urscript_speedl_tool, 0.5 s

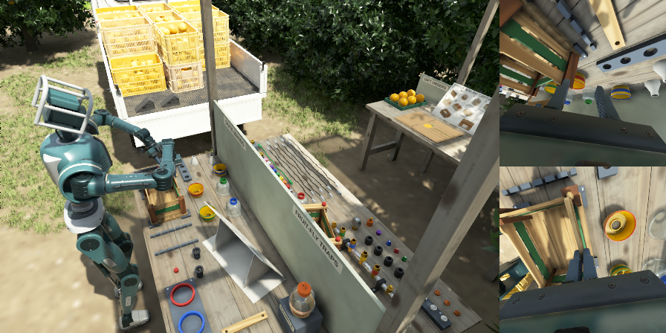R -425 1118 1376, 0 100 0, 91 0 41, 5. L -508 1145 1530, 54 79 -28, 45 1 89, 48. Base. Camera 1297, 0 61 79, 100 0 0

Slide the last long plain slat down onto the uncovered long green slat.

speedl(in_tool([0.000, 0.000, 0.000, 0.00, 0.00, 0.00]), a=5) # right
rq_move(255) # right
speedl(in_tool([0.145, 0.019, 0.059, -0.47, 0.91, -1.11]), a=5) # left
rq_move(143) # left
set_base([0.000, 0.000, 0.000])
